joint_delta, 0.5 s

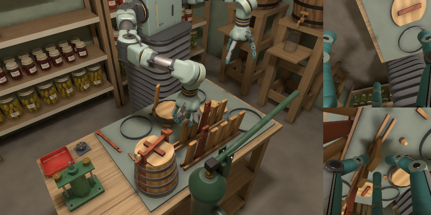R joints 92 44 -98 58 -119 109 -10, 586 -410 175, -8 1 -100, -98 18 8, 34, tips 0 -25 146, 21 12 146, -21 12 146. L joints 98 13 -86 79 -124 119 -64, 544 27 276, 0 0 -100, 0 -100 0, 142, tips 0 82 147, 71 -41 147, -71 -41 147. Torso joints 406. Base. Camera 1027 -977 856, -54 53 -65, 72 69 -4

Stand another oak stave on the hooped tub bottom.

R471502509504502470518485t500509500i492495498m508495498 B500500500
